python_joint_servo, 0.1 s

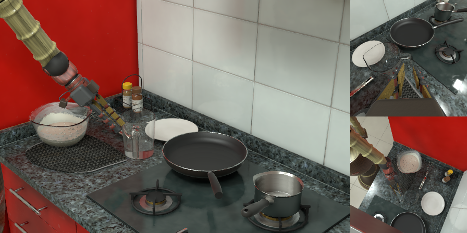R joints -47 -19 86 80 94 -28 -56, 495 304 142, 65 1 -76, 1 -100 0, 26. Torso joints 393. Camera 771 -1302 898, -5 91 -41, 100 5 0
arm.servo_j([-0.812, -0.339, 1.505, 1.395, 1.635, -0.484, -0.981])
arm.gripper.move(0.026)
torso.move(0.393)

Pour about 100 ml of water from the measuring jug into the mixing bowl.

arm.servo_j([-0.813, -0.338, 1.505, 1.394, 1.636, -0.484, -0.982])
